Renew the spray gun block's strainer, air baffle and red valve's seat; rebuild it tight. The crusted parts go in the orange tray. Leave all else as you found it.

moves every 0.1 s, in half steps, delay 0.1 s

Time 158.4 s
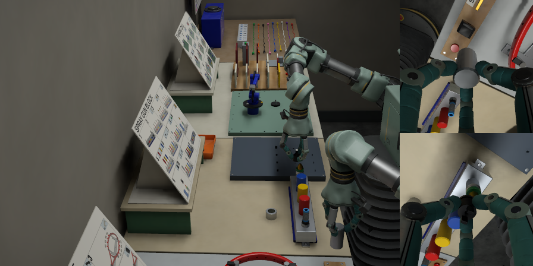C527 R573729642499600500600501491018t500484646i515508646m485509646e584661711 L580718528500600500443500418026t500521646i518489646m482490646e637683494

hold
Ri488495494
Lt501485494i480512489m521511488
hold
R502500502
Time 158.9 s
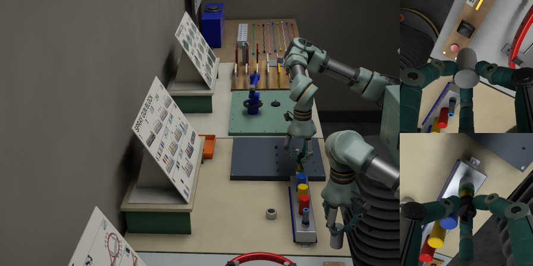C527 R575731642500600500600500491018t500484646i515509646m485508646e583661711 L580718528500600500443500418026t500521646i518490646m482490646e637683494

R502510502
R500522502
R500526502
R500524502
R502514502
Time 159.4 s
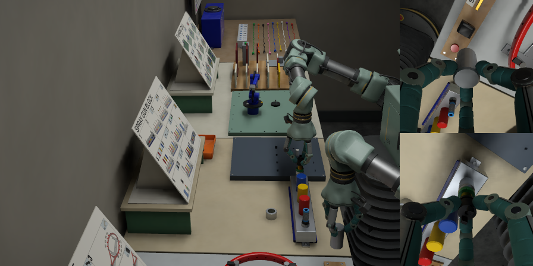C527 R574734642500600500600500491018t500484646i515509646m485508646e582664711 L580718528500600500443500418026t500521646i518490646m482490646e637683494

hold
hold
hold
R503502504
R503508504 Lt501485493i479510489
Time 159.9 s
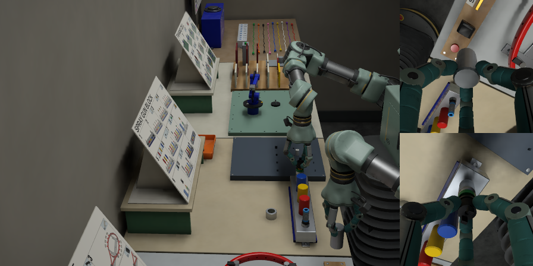C527 R574735642500600500600500491018t500484646i515509646m485508646e582665711 L580718528500600500443500418026t500521646i518490646m482490646e637683494

R503510504
R502510502
hold
hold
hold
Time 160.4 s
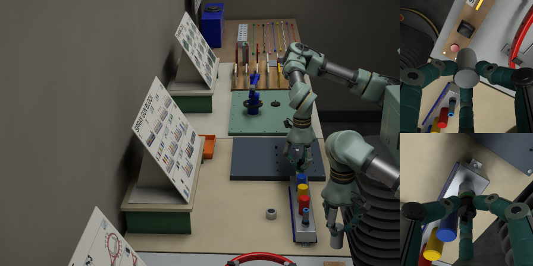C527 R574737642500600500600500491019t500483647i515509647m484509646e582666711 L580718528500600500443500418026t500521646i518490646m482490646e637683494

Rt500504499i494497498m505497498
Rt500501500i500500501m501500500
Rt500499500i501501500m499501500
Rt500497500i502501500m498501500
Rt500496500i503502499m497502500
Rt500492500i507504500m493504500
Rt500491500i508504500m493504500
Rt500493500
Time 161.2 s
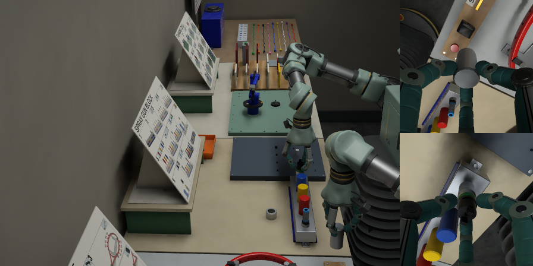C527 R574738642500600500600500491035t500475647i522513647m478512646e581666711 L580718528500600500443500418026t500521646i518490646m482490646e637683494

Rm497502500
hold
Rt500499500
hold
R502486502
R502466502
R500446500
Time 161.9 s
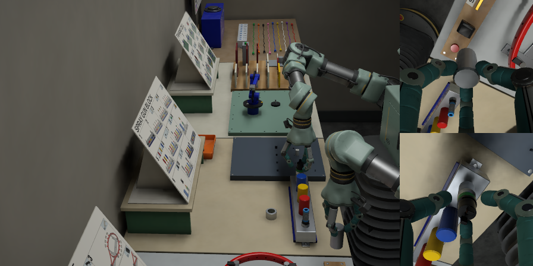C527 R574736642500600500600500491042t500471647i525515647m475514646e582665711 L580718528500600500443500418026t500521646i518490646m482490646e637683494

R497436496500496500500
R488442483500492500500
R471458462500486500500
R452484440500480500500
R435510420500470500500
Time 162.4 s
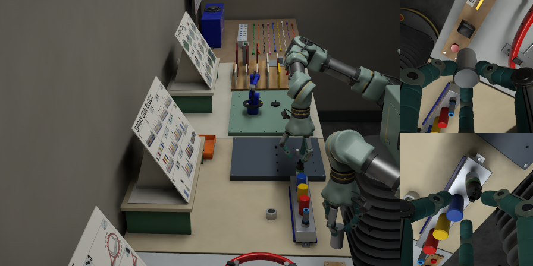C527 R570726637500600500600500497042t500471647i525515647m475514646e583659706 L580718528500600500443500418026t500521646i518490646m482490646e637683494

R428534411500464500500
R427552409500458500500
R430566412500458502500
R434576416498456502500
R440580425498460502500
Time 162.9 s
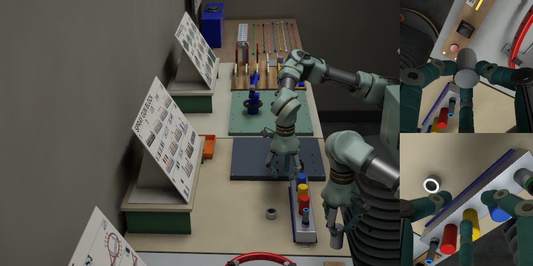C527 R556737618501600501597499524042t500471647i525515647m475514646e578667685 L580718528500600500443500418026t500521646i518490646m482490646e637683494

R447582434498466502500
R459572449498474502500 Lt501485493i479511489
R471558462498482502500
R483538478
hold
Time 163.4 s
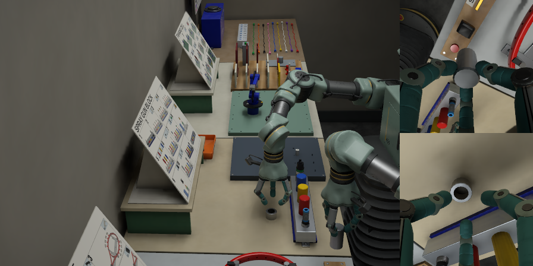C527 R547751607501600500591499542042t500471647i525515647m475514646e576679671 L580718528500600500443500418026t500521646i518490646m482490646e637682494

R498506498
hold
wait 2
R504516501
R504534501
R504548501
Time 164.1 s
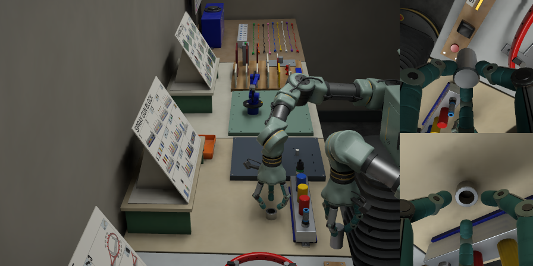C527 R546753607500600500591500542042t500471647i525515647m475514646e576681670 L580718528500600500443500418026t500521646i518490646m482490646e637682494

R502546502
R503530504
R503514504
hold
hold
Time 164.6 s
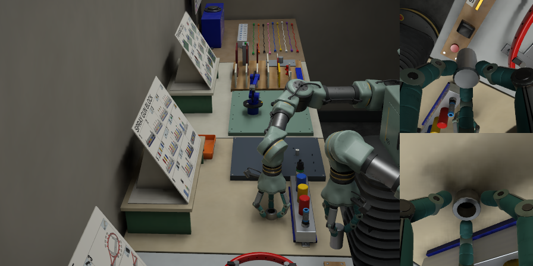C527 R546760607500600500591500542042t500471647i525515647m475514646e575685670 L580718528500600500443500418026t500521646i518490646m482490646e637682494

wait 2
Rt500505500i495497500m504498500
hold
Rt500505500i495497500m504498500
Rt500505500i495497500m504498500
Rt500501500i499499500m504498500
Rt500506498i492495496m507496497 Lt501485493i479511488m520511489
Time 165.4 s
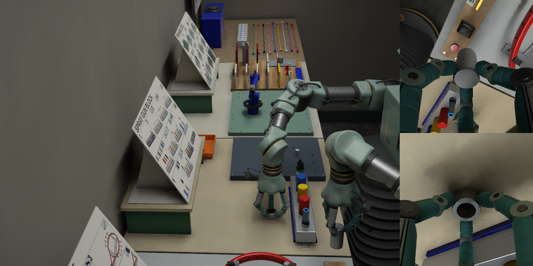C527 R546760607500600500591500542032t500476647i521512648m479512647e575685670 L580718528500600500443500418026t500521646i518490646m482490646e637682494

Rt500512495i484491492m514492493
R502498502t500515493i481490490m517490491
R502486502500492500500i482490491 L500496512500496500500
R504464503500476500500t500513494 L496498531500488500500
R507442507500452500500t500510496i486491493m513492494 L490496558500476500500
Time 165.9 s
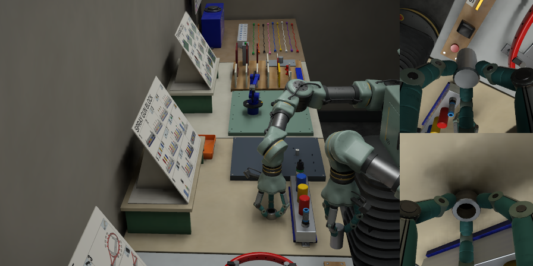C527 R546760607500600500590500544029t500478646i519511646m480512646e575684670 L580718529500600500444500417026t500521646i518490646m482490646e636682494

R512428515500426500500 L485494583500460500500
R517424522500406500500 L481492601500446500500
R522428527500394500500t500511495i485491492m514492493 L480490610500434502500
R526434529500390500500t500513494i483490491m516490491 L478490610500428502500
R528440531500386500500t500515493i481489489m518489490 L480490608500424502500
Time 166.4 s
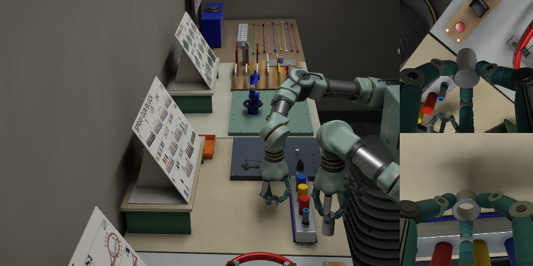C527 R549746610500600500553500585030t500477646i519511646m480511646e577673675 L576717546500600499472499404026t500521646i518490646m482490646e622681501

R529444533500384500500i480489489m519489490 L480496606502424500500t501485493
R531450536500382500500 L480502606502424500500
R531454538500382500500 L480512606502430500500
R532458540502382500500 L481522601502436500500t501485493
R534460540502382500500 L485526587500448500500t501485493
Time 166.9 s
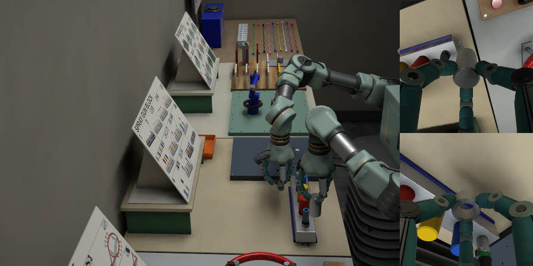C527 R554736616500600500475500597029t500477646i519511646m480511646e579665683 L571718567500600500523500403026t500521646i518490646m482490646e605683512

R534462540502382500500 L489526568500462500500t501485493
R536464540500382500500 L494520545500478502500t501485493
R536464542500382500500 L497512527t501485493
R538468543500382498500 Lt501485493
R538468545502382498500 L503498506502498500500t501485493
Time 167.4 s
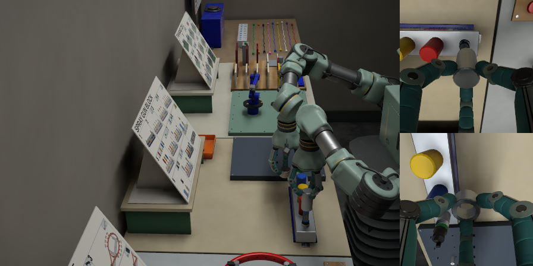C527 R561729624499600500412500548029t500477646i519511646m480511646e582658692 L569723578500600500543500410026t500521646i518490646m482490646e598687518

R541472549502384498500 Lt501485493
R541474553500386500500 Lt501485493
R546478556500388500500 Lt501484493
R548484558500392500500 Lt501484493
R546494554500404500500 Lt501485493
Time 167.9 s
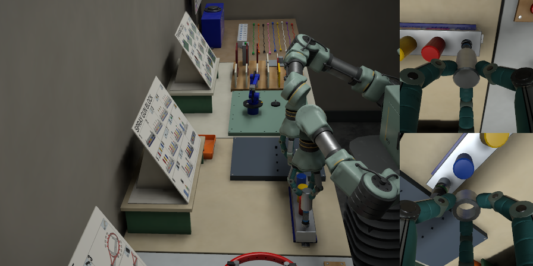C527 R569724634500600500405500470029t500477646i519511646m480511646e585654704 L569723578500600501544501410026t500521646i518490646m482490646e598687518

R538508545500422500500 Lt501485493
R529522533500446500500 L502496502498500500500t501485493
R517532520 Lt501485493
R509536509 Lt501485493
R503536504 Lt501484493
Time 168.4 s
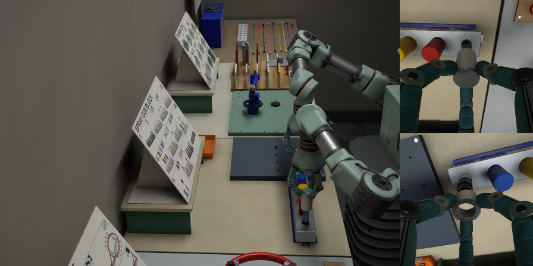C527 R575727642500600500427499431029t500477646i519511646m480511646e586656710 L569723578500600500544500410026t500521646i518490646m482490646e597687519

R502530502 Lt501484493
R502518502500500500500 Lt501485493
L502498502t501485493
R502500502 Lt501485493
Lt501484493
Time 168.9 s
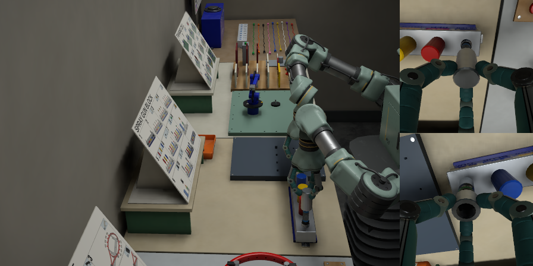C527 R575732642500600500428500431029t500477646i519511646m480511646e585658710 L569723578500600500544500410026t500521646i518489646m482490646e597687519

Lt501484493
R502498502 Lt501485492
R502502502 L502496502t501485492
R504508501 Lt501485493
hold
hold
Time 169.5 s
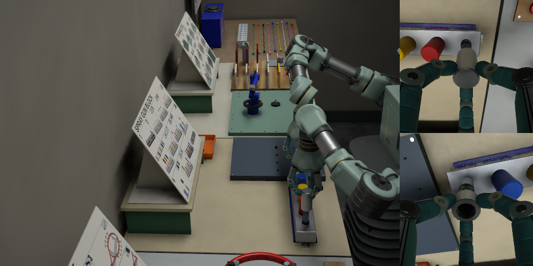C527 R575733642500600500428500431029t500477646i519511646m480511646e584659710 L569723578500600500544500410026t500521646i518489646m482490646e597687518

hold
hold
R502504502
R502510502
R502514502
R502512502
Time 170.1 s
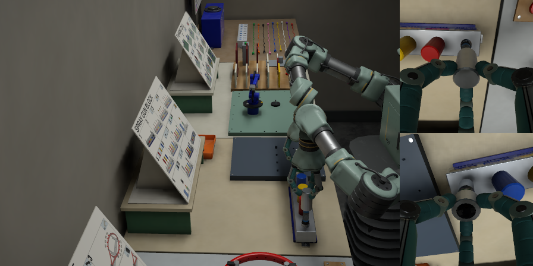C527 R575735642500600500427500431029t500477646i519511646m480511646e584660710 L569723578500600500544500410026t500521646i518489646m482490646e597687518

R502508502
R502502502
hold
hold
R502502502 L502514502
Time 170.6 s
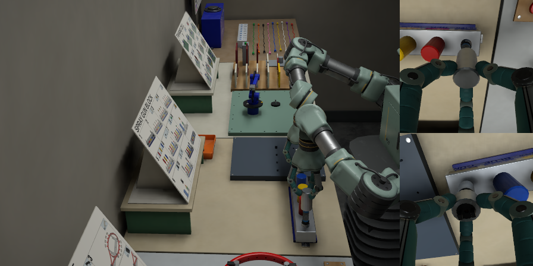C527 R575737642500600500428500431029t500477646i519511646m480511646e583661710 L569723578500600500544500410026t500521646i518489646m482490646e597687518

R502508502 L503534504
R502512502 L503550504
R502512502 L500556502
L500552502
Rt500513495i484490492m516490492 L502548502
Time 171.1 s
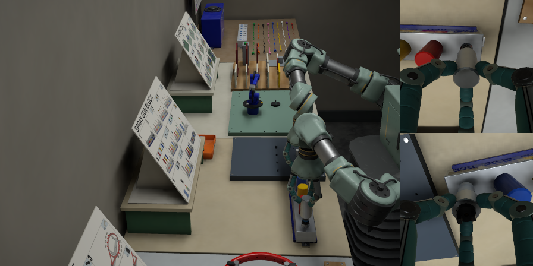C527 R575739642500600500428500431029t500478646i519511646m480511646e583662710 L569732578500600500544500410026t500521646i518489646m482490646e597693518

Rt500510496i487492494m513491494 L504538501
Rt500512495i485491492m515490492 L502528502
Rt500514494i483489491m517489491 L502516502
Rt500515493i481488490m519488489
hold
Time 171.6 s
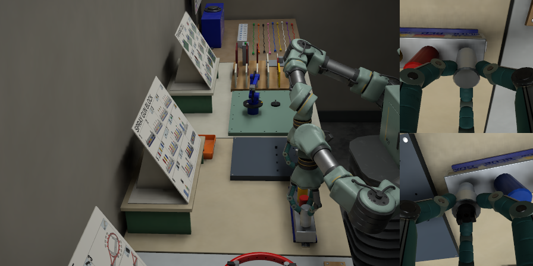C527 R575739642500600500428500431029t500478646i519511646m480511646e583662710 L569738578500600500544500410026t500521646i518490646m482490646e598697517

hold
R502500502500514500500 L502500502500516500500
R502500502500534500500 L502500502500534500500
R502500502500560500500 L502498502500560500500
R502500502500582500500 L502498502500582500500
R502500502500606500500 L500500502500608500500
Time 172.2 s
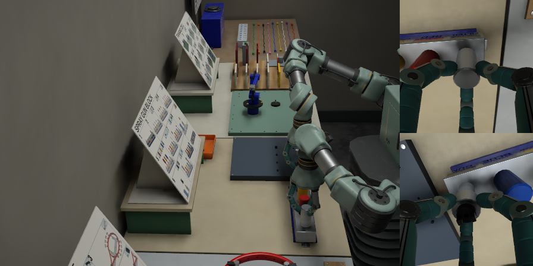C527 R575739642500600500415500447029t500478646i520511646m480511646e583663710 L569738578500600500525500403026t500521646i518489646m482490646e598695517

R502500502500626500500 L500500502500628500500
R504500501498640500500 L500500502500640500500
R502500502498646500500 L500500502498644500500
R502500502498648500500 L500500502498646500500
R502500502500650500500 L500500502500646502500
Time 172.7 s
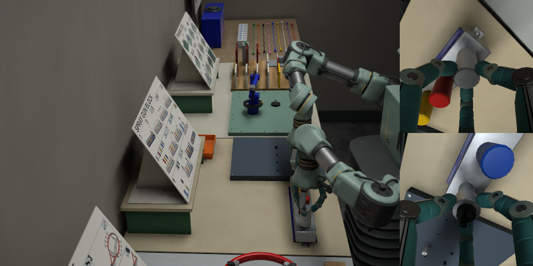C527 R575739642500600500405500532029t500478646i520511646m481512646e582665710 L569738578500600500440500420026t500521646i518489646m482490646e599689516

R502500502500650500500i480489489 L500500502500648500500
R502500502500650500500 L500500502500648500500
R502500502500648500500 L500500502500648500500
R502500502498648500500 L500498502500648500500
R502500502500648500500 L500500502500646502500
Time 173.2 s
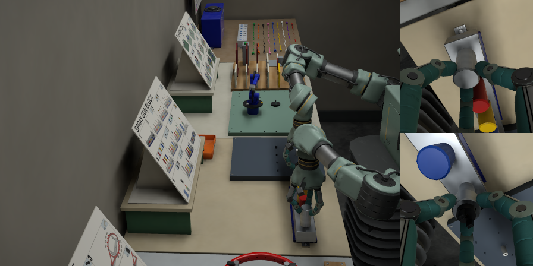C527 R575739642500600500478500598029t500478646i520511646m481512646e581668711 L569738578500600500400500509026t500521646i518489646m482490646e600684516

R504500501500648500500 L500500502500646502500
R502500502500648500500 L502500502500646502500t501485493i480513488m521510489
R502500502500648500500 L501500504500648500500
R502500502500648500500i479490489m517487490 L501498504498648500500
R502500502498648500500 L501498504498648500500
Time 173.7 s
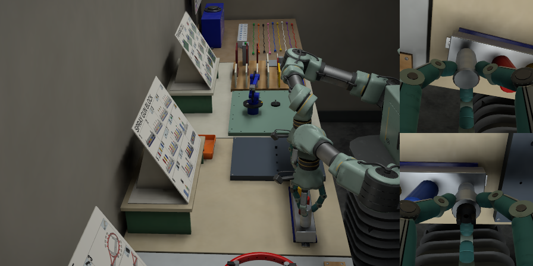C527 R575739642500600500572500569029t500477646i520510646m481511646e579672711 L569738578500600500456500590026t500521646i518489646m482489646e601680516

R502500502498648500500 L500500502500648502500
R502500502500648500500 L500500502500648500500
R502500502500648500500 L500500502500648500500
R502500502500648500500 L500500502500646500500
R502500502500646500500 L501498504500646500500
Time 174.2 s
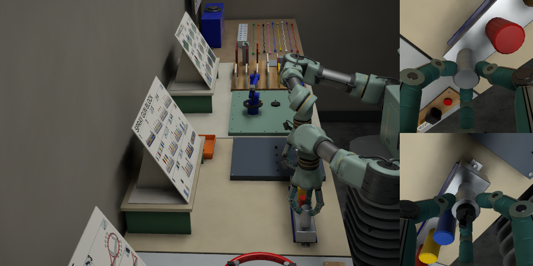C527 R575739642500600500597500474029t500477646i519511646m480511646e578677712 L569738578500600500554500584026t500521646i518489646m482490646e602676517

R502500502500640500500 L501498504500640500500
R502500502500602500500 L501500504500602500500
L502498502500558500500
hold
hold
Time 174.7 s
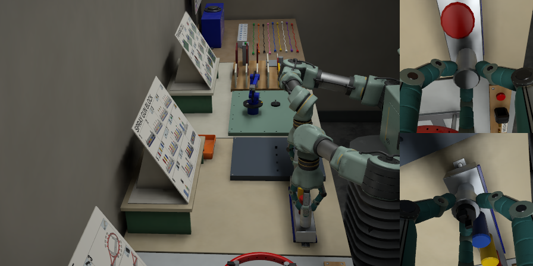C527 R575739642500600500554500416029t500477646i519511646m480511646e577681712 L569738578500600500597500525026t500521646i518489646m482490646e603673517

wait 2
Rt500508497i490495496m510494496 Lt501492497i490506495m511505495
Rt500501500i499500500m501500500 L501498504500498500500t500501500i499500500m501500500
R502498502500496500500t500498500i501501500m499501500 Lt500501500i501499500m499499500
R502498502500488500500t500497500i502501500m498501500 L501498504500488500500t500502500i502499500m498499500
R502496502500448500500t500497500i503502500m497501500 L502496502500450500500t500503500i503498500m497498500
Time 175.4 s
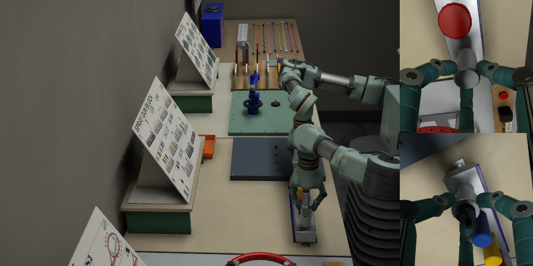C527 R575739642500600500553500415033t500475646i521512646m478512646e577681712 L569738578500600500597500525030t500523646i519489646m480489647e603673517

R500492502498404500500 L502492500500404502500
R500488502498366500500i503502500 L504490499500366502500e498508498
R500488502500348500500t500499500m499501500 L504488501500348500500t500501500i502499500m498499500
R502492502500342500500t500499500m499502500 L504492501500342500500t500501500
R502496502500340500500t500499500 L502494502500340500500
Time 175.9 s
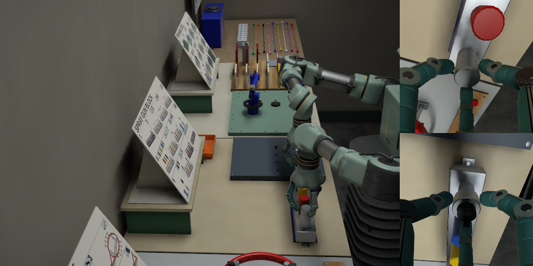C527 R575738642500600500596500473040t500472646i524514646m476513646e579675712 L569737578500600500555500583037t500526646i522487646m477487647e602675516

R502498502500340500500t500499500 L502498502500340500500t500501500i501500500
R502498502500340500500i501500500 L502496502500340500500
R502496502500340500500 L502498502500340500500
R502496502500338500500 L502498502500338500500
R502498502500338500500 L502498502500338502500
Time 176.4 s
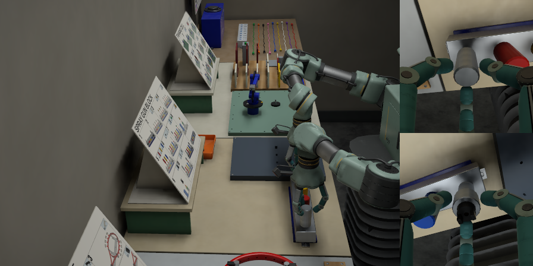C527 R575738642500600500567500574042t500471646i525514647m475514646e580670711 L569737578500600500450500586039t500527646i524487646m476487647e601680516

R502498502498338500500 L502498502500338502500
R502498502500340500500 L502496502500340500500
R502498502500340500500 L502498502500340500500
R502496502500340500500 L502498502500340500500
R502498502500340500500 L502498502500340500500
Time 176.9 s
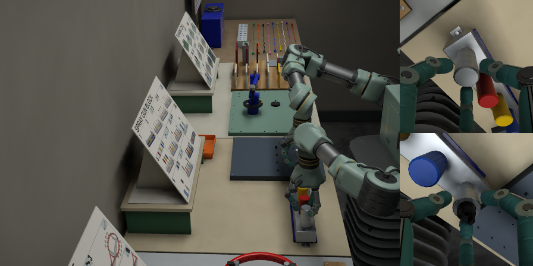C527 R575738642500600500462500593042t500471646i525514647m475514646e581666710 L569737578500600500400500492039t500527646i524487647m476487647e600685516

R503498504500340500500 L503498504500340500500
R502498502500340500500 L503496504500340500500
R503500504500338500500 L503498504500338500500
R502502502500338500500 L502502502500338500500
R502502502500338500500 L502504502500338500500
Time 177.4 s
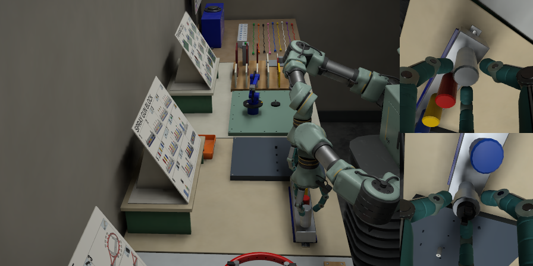C527 R575738642500600500400500506042t500471646i525514647m475514646e582663710 L569737578500600500464500407039t500527646i524487647m476487647e599691516

R502502502500348500500 L502504502500348500500
R502502502500390500500 L502502502500390500500
R502500502500438500500 L502500502500438500500
hold
hold
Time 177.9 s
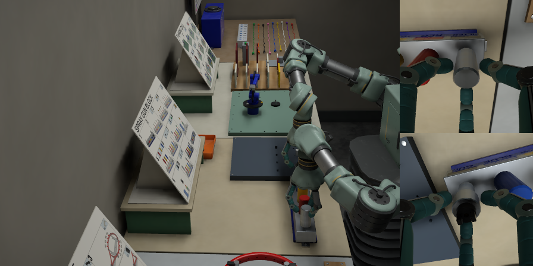C527 R575739642500600500427500432042t500471646i525514647m475514646e583662710 L569738578500600500543500410039t500527646i524487647m476487647e598696517

L502496502
hold
Rt500505500i496498500m504498500 Lt500496500i496502500m505503500
hold
Rt500505500i496498500m504498500 Lt500496500i496502500m505503500
Rt500502500i496498500m504498500 Lt500496500i496502500m505503499
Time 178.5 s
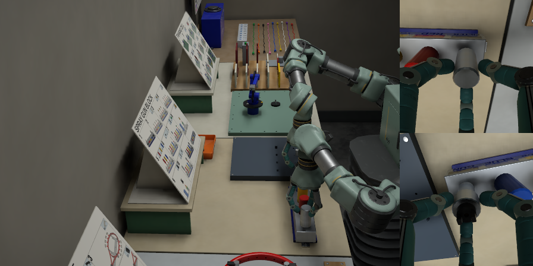C527 R575739642500600500428500431035t500475647i522513647m478513646e583662709 L569738578500600500544500410032t500524646i521488647m480489647e598696517

Rt500501500i499500500m500499500 Lt500496500i499500500m501500499
Rt500506498i492496497m507495497 Lt500497499i495503498m506503497
Rt500513495i485491493m515491493 Lt500491496i487507494m514508493
Rt500517492i480488489m520488489 Lt500486493i480512489m521512489
R502498502500526500500 L502498502500526500500t500485492i480512488m521512488
R502498502500574500500m519489490 L502496502500574502500t500490496i486508493m515509493
R502498502500620500500t500515493 L502496502500620502500m514508493
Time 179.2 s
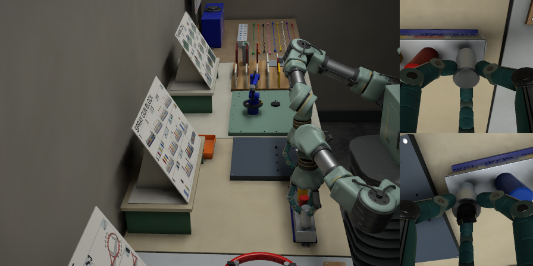C527 R575739642500600500420500440030t500477646i521511646m480512646e582662709 L569738578500600500533500405027t500521646i518489646m481490646e598696517

R502498502500648500500 L502496502500648500500t500491496m515508493
R502498502498658500500 L502496502498656500500
R502498502498660500500 L502496502498660500500t500488495i485509492m517508491
R502498502500660500500i480491489 L502496502500660500500t500487494i483511491m519509490
R502498502500660500500 L502496502500662500500t500485493i481512489m521510488
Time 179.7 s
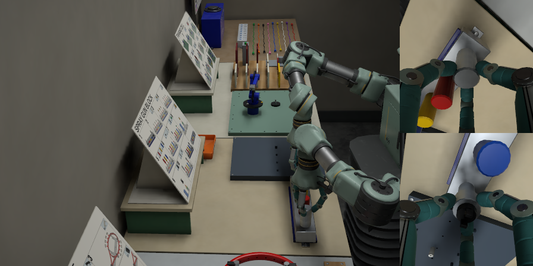C527 R575739642500600500409500541030t500477646i521510646m481512646e582665710 L569738578500600500433500425027t500521646i518489646m481490646e600689516

R502498502500660500500 L502496502500660500500
R502496502500662502500 L502496502500662500500m521510489
R502496502500662500500m517487490 L502496502500660500500
R502496502500662500500 L502496502500662500500
R502498502500662500500 L502496502500660500500
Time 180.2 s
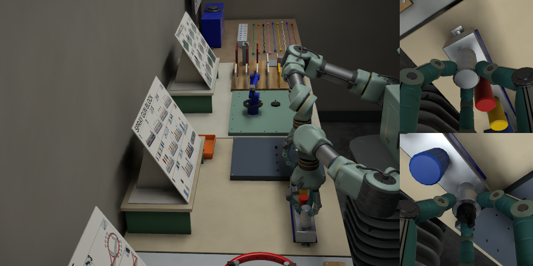C527 R575739642500600500497500600030t500477646i521511646m480512646e580668711 L569738578500600500404500527026t500521646i518489646m481490646e601683516

R502498502500660502500 L502496502500662502500
R502498502500660502500i480492490 L502496502500660502500
R502496502500660500500 L502496502500662502500
R502498502498662500500 L502496502498660500500
R502496502500662500500 L502496502498662500500
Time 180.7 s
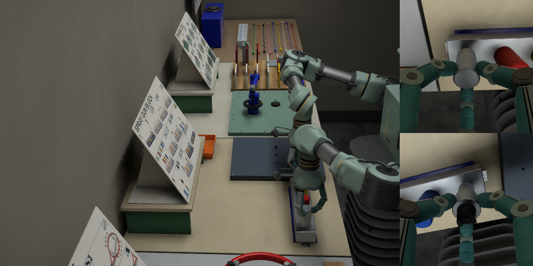C527 R575739642500600500588500547030t500477646i520511646m480512646e579673712 L569738578500600500483500598026t500521646i518489646m481490646e602678516

R502498502500662500500 L502496502498660500500
R502496502500660500500 L502496502500660500500
R502498502500660500500 L502496502500660500500
R502496502500660500500 L502496502500662500500
R502496502500634500500 L502496502500636500500
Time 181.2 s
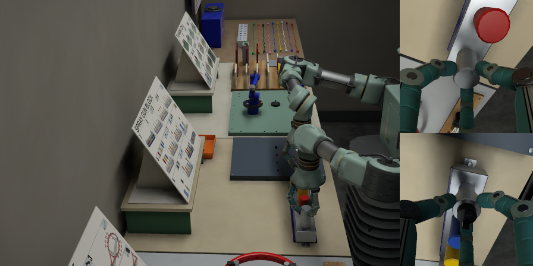C527 R575739642500600500581500441030t500477646i520511646m480512646e578679712 L569738578500600500581500559026t500521646i518489646m481490646e603674516

R502496502500588500500 L502496502500588500500
hold
Lt500488494i485511491m518507491
hold
hold
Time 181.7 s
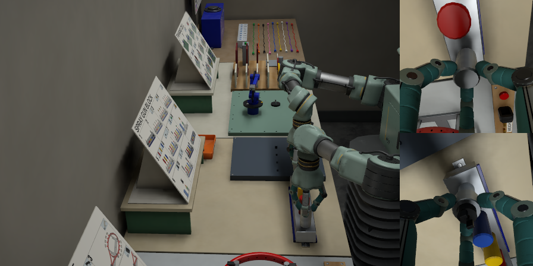C527 R575739642500600500553500415030t500477646i520512646m480512646e577681712 L569738578500600500597500524027t500522646i519489646m482490646e603673517

Lt500490496i488509494m515506494
hold
hold
L503494504m515506493
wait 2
Rt500508497i490495496m509494496 Lt500495498i493504497m508503497
R502494502500498500500t500501500i499500500m501500500 L503494504500498500500t500499500i500500501m501500500
Rt500499500i501501500m499501500 Lt500501500i501499500m499499500
R504494501500490500500t500498500i502501500m498501500 L502494502500488500500t500503500i502499500m498499500
